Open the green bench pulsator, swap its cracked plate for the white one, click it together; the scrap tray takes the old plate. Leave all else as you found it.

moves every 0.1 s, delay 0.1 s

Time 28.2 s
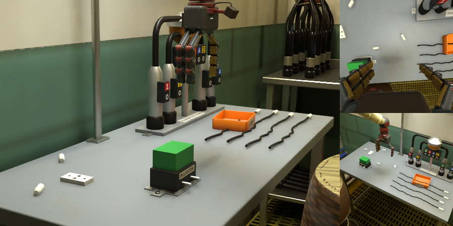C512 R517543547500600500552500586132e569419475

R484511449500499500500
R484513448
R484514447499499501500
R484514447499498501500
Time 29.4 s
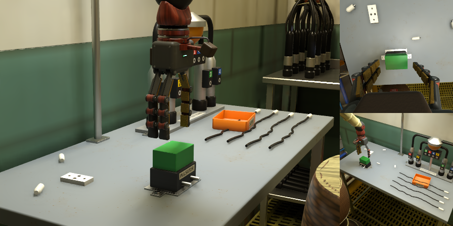C512 R501560498500600500549500587102e563417457

hold
hold
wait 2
R502498501
R502497501
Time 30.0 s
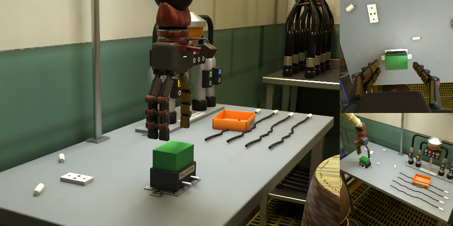C512 R501560498500600500549500587102e563417457

hold
hold
hold
R502504500
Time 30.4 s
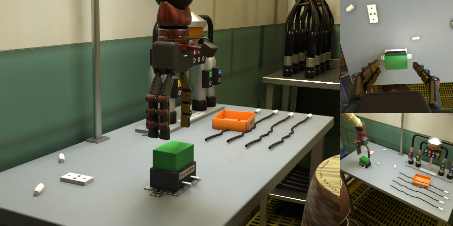C512 R501559498500600500549500587102e563417457

R502510500
R502515500
R501516500
R502517499
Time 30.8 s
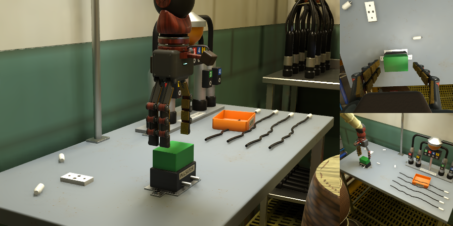C512 R501564498500600500549500587102e561419459

R503516499501500501484
R503514499
R502512500
R501507500
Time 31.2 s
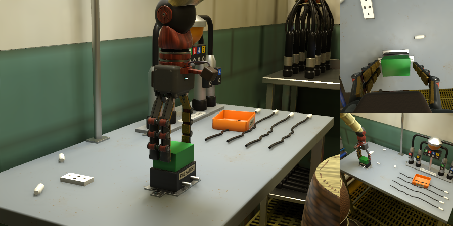C512 R501572498500600500549500587102e558421461

hold
hold
R502498500500500500482
hold
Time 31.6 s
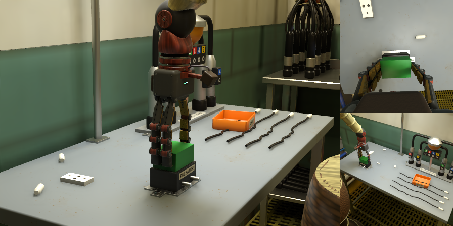C512 R501573498500600500549500587085e556422462

hold
hold
hold
hold
